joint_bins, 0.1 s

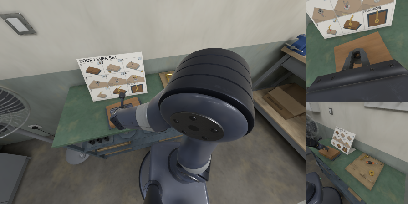R joints -67 21 115 101 -31 111, 330 358 918, 67 29 -69, 40 -92 0, 22. Torso joints 428. Camera 12 159 1442, 57 3 -82, 6 -100 0

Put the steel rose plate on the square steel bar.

128 129 128 126 128 131 1 128
